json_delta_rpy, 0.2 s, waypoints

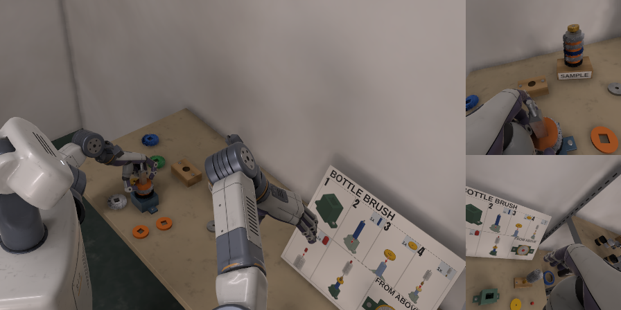R 518 58 1214, 0 0 -100, 100 0 0, 96, tips 15 -12 123, 21 106 124, 4 106 125, -13 107 122, -28 104 102. L 235 575 876, 28 -31 -91, -74 -67 0, 32, tips 16 -15 108, 16 -78 108, 6 -45 63, -10 -43 55, -22 -42 51. Base. Camera 299 -742 2116, 11 75 -65, 99 -12 3

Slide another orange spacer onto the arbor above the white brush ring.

{"right": {"position": {"x": -0.2, "y": 0.1, "z": 0.3}}, "left": {"position": {"x": 0.0, "y": 0.0, "z": 1.0}, "rotation": {"roll": 0.0, "pitch": 0.1, "yaw": -0.5}, "grip": 0.34, "thumb": {"thumb_x": -0.3, "thumb_y": 1.0, "thumb_z": 0.7}, "index": {"index_x": 0.0, "index_y": -0.3, "index_z": 0.3}, "middle": {"middle_x": 0.0, "middle_y": 0.0, "middle_z": 2.0}, "ring": {"ring_x": 0.0, "ring_y": 1.0, "ring_z": 1.0}, "little": {"little_x": 0.4, "little_y": 0.0, "little_z": 0.0}}, "base": {"forward": -0.1, "left": 0.0, "turn_left": 0.0}}
